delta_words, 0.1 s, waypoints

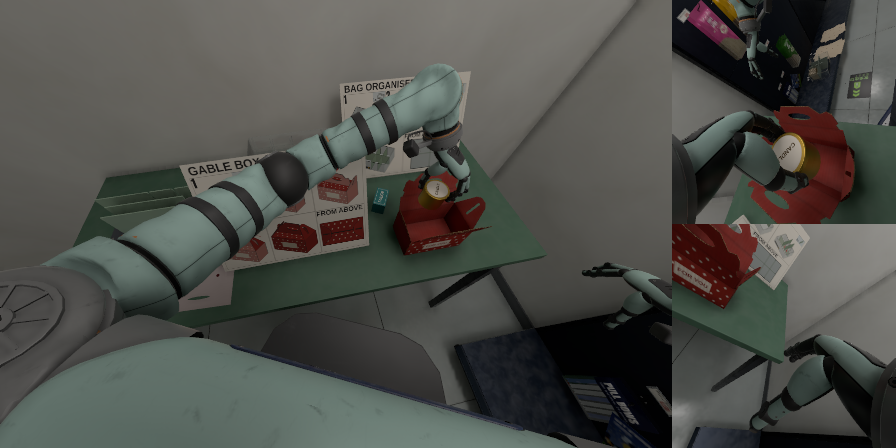R 504 446 111, 0 100 -1, 23 1 97, 81, tips 13 -10 103, 18 89 104, 3 90 105. L 219 384 328, -12 99 5, -90 -14 41, 50, tips 12 -8 104, 18 -70 105, 3 -70 105. Base. Camera 609, -1 85 53, 100 1 0

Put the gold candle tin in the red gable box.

R right 3 down 1 near 6 tipaway 0 L right 4 up 2 near 6 tipaway 0 close 14t502486499i499509499m500504499 B522519476
